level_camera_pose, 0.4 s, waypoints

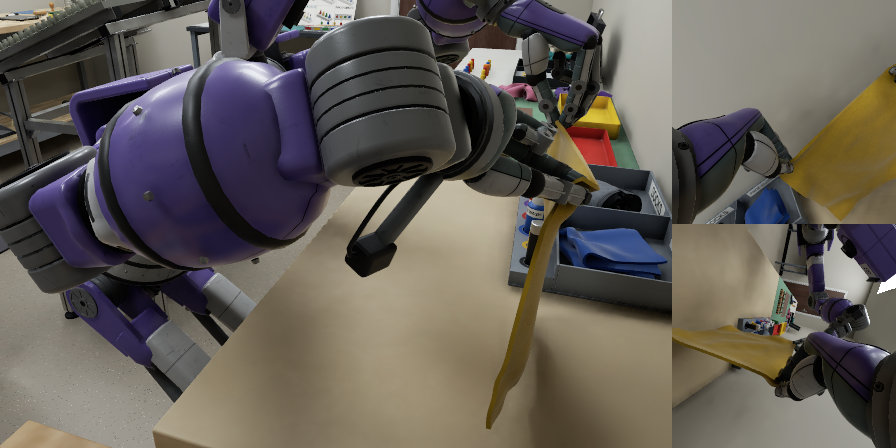R 181 168 398, 90 43 8, -9 0 100, 0, tips 14 39 125, 21 51 126, 6 48 125, -10 43 56. L 260 168 615, 16 98 -14, -87 21 45, 0, tips 14 -39 125, 18 -49 125, 7 -51 127, -10 -43 56. Base. Camera 455, 0 45 89, 100 0 0
R545542349590543508491500600000t500500500i500500500m500500500r500500500 L565542404516598486413521545000t500500500i500500500m500500500r500500500 B500500500

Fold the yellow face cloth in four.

R549541348590543508491500600000t505533484i498483492m499487492 L569541402517597486414522545000t504467485i501512494m497518489
